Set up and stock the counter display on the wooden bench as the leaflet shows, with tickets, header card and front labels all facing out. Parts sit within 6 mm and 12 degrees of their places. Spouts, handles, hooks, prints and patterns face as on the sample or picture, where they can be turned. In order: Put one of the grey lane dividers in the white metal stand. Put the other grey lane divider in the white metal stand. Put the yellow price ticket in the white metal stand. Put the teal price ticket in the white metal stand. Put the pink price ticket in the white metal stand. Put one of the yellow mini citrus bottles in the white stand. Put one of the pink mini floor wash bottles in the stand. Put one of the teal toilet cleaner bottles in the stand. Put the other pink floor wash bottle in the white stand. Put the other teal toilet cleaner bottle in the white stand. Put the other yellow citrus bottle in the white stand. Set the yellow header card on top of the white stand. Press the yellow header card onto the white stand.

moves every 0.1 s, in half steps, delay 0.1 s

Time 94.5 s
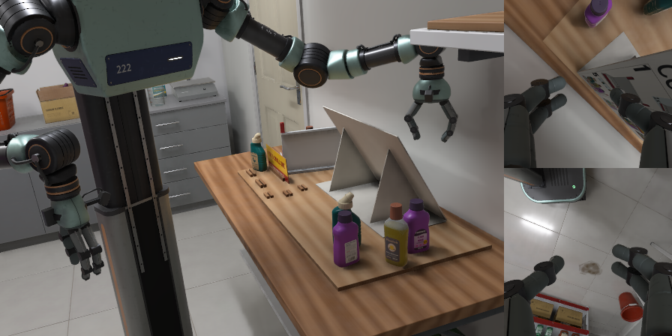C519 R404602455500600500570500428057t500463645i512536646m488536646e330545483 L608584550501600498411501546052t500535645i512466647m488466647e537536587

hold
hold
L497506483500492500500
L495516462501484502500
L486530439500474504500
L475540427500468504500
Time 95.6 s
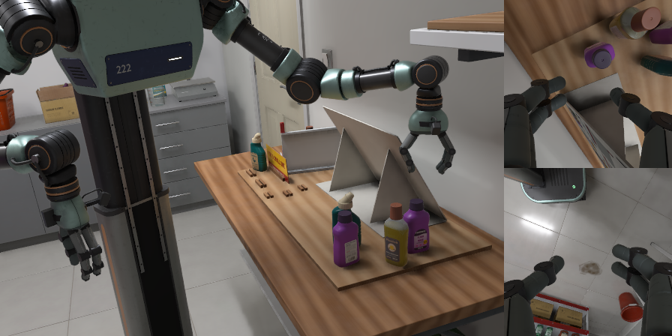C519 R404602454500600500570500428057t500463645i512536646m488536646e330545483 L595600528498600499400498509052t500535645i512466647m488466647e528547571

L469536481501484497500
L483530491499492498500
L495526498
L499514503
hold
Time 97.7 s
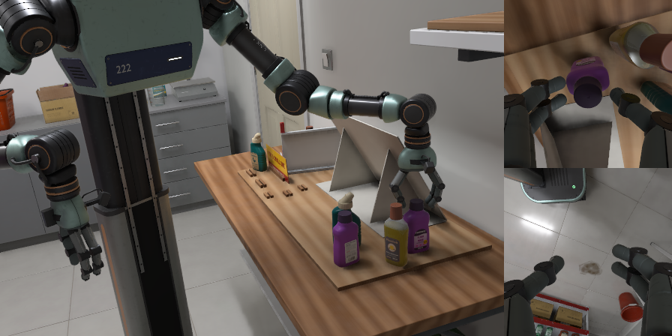C519 R404602454500600500570500428057t500463645i512536646m488536646e330545483 L590619524500600500400500499052t500535645i512466647m488466647e524550567

L498498501
hold
Lt500496500i500504500m500504500
Lt500495500i500505500m500505500
Li500505500m500505500
Lt500495500i500505500m500505500
Lt500495500i500505500m500505500
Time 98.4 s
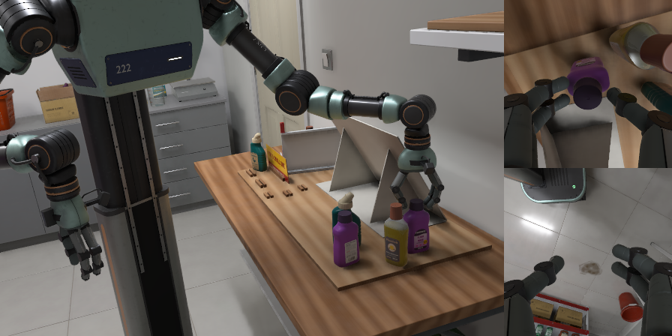C519 R404602454500600500570500428057t500463645i512536646m488536646e330545483 L590619524500600500400500499042t500530645i512471647m488472647e524550567

Lt500495500i500505500m500505500
Lt500495500i500505500m500505500
Lt500495500i500505500m500505500
Lt500496500i500505500m500505500
Lt500501500i500505500m500505500
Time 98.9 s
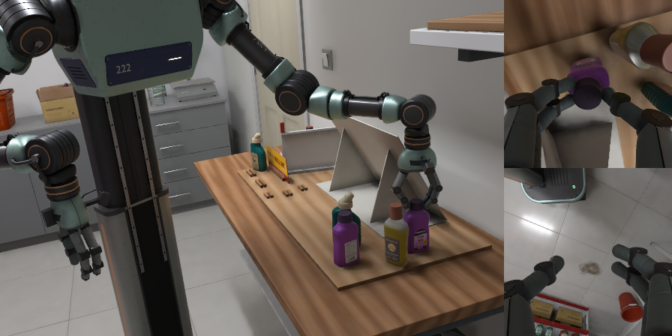C519 R404602454500600500570500428057t500463645i512536646m488536646e330545483 L590619524500600500400500499028t500524646i512478647m488478647e524550567

Li500506500m500500499
Lt500493498i500504498m500504498
Lt500485495i500507497m500508497
Li500507497
L498494501i500508497m500509498
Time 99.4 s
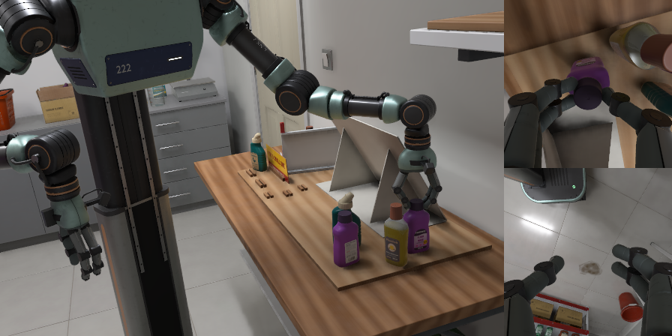C519 R404602454500600500570500428057t500463645i512536646m488536646e330545483 L590619524500600500400500499026t500522645i512480647m488480646e524550567

L498482501i500509497
L500466500500498500500
L502452499499494498500t500486495i500511496m500511496
L507436496498488497500t500485495m500512496
L513414490495478496500t500483494i500513495m500513495
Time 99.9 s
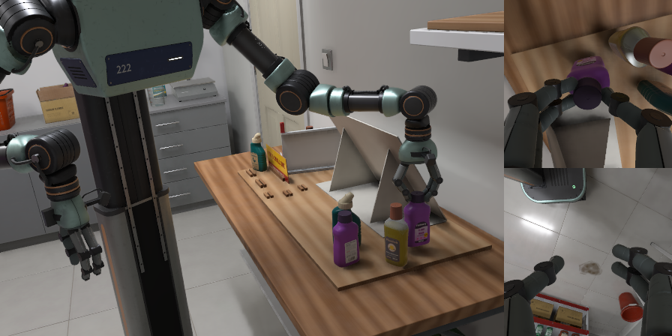C519 R404602454500600500570500428057t500463645i512536646m488536646e330545483 L591610524501600499400501495025t500522645i512480646m488480646e524550569

L518396483494468494500m500513496
L520382478492460493500
L520380478491454492500
L520380478489448492500
L517386477486444496500
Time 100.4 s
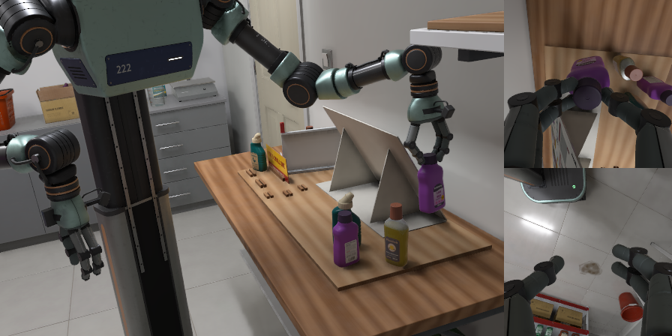C519 R404602454500600500570500428057t500463645i512536646m488536646e330545483 L597581518509599494409506458025t500522645i512480646m488480646e530544568

L513400479485446497500
L509422483487454498500
L505442488490464499500
L502462492495476498500
L498480497497488499500
